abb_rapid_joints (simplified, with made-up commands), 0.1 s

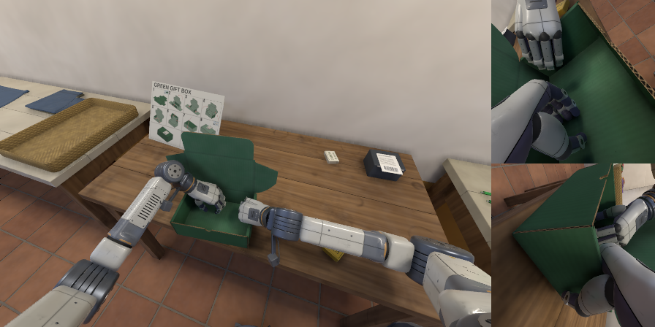R joints 31 41 -67 119 10 -53 -4, 480 -79 31, 56 -20 -80, 33 94 0, 7, tips 15 35 124, 21 57 124, 4 57 124, -13 59 121, -28 57 109. L joints 34 18 -34 81 67 -87 -72, 525 70 18, 6 -2 -100, 22 98 0, 27, tips 15 -26 124, 21 -67 124, 4 -69 125, -13 -69 122, -27 -72 109. Torso joints 705. Base. Head -7 45. Camera 129 -11 640, 71 -9 -70, -12 -99 0
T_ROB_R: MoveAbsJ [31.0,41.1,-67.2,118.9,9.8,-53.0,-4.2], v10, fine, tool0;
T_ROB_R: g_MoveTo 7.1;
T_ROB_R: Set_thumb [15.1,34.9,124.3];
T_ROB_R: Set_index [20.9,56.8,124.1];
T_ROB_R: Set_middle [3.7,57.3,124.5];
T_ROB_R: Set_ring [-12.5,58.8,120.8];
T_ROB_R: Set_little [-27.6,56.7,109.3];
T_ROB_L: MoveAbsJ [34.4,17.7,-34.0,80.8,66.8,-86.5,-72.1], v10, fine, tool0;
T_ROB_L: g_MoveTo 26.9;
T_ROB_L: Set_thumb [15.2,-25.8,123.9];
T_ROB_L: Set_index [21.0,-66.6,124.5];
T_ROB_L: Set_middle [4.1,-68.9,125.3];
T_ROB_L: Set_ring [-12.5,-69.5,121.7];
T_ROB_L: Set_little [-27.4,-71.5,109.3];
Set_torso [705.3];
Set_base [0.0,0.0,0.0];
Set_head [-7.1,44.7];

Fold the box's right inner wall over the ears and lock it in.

T_ROB_R: MoveAbsJ [36.8,38.7,-68.8,112.3,17.4,-48.3,-10.1], v300, fine, tool0;
T_ROB_R: g_MoveTo 0.0;
T_ROB_R: Set_thumb [14.2,43.7,121.4];
T_ROB_R: Set_index [20.8,55.5,123.6];
T_ROB_R: Set_middle [3.7,56.3,123.6];
T_ROB_R: Set_ring [-12.5,58.9,120.8];
T_ROB_R: Set_little [-27.6,56.4,109.2];
T_ROB_L: MoveAbsJ [36.1,17.7,-32.6,76.0,66.6,-84.8,-72.9], v200, fine, tool0;
T_ROB_L: g_MoveTo 28.7;
T_ROB_L: Set_thumb [14.4,-25.7,124.0];
T_ROB_L: Set_index [21.0,-68.4,125.0];
T_ROB_L: Set_middle [4.1,-68.5,125.3];
T_ROB_L: Set_ring [-12.5,-69.9,121.7];
T_ROB_L: Set_little [-27.6,-72.1,109.3];
